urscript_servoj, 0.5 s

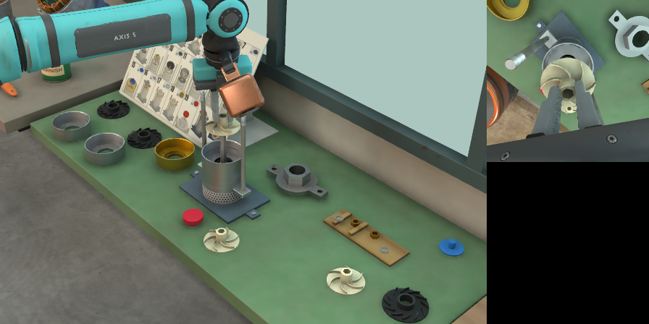R joints 13 19 71 0 90 104, 829 -175 1003, 0 0 -100, 90 -44 0, 18. Camera 85 -1229 1779, 50 66 -57, 80 -60 0
servoj([0.2228, 0.3322, 1.2408, -0.0025, 1.5681, 1.8080])
rq_move(213)

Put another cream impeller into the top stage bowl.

servoj([0.2230, 0.3267, 1.2654, -0.0052, 1.5426, 1.8165])
rq_move(226)
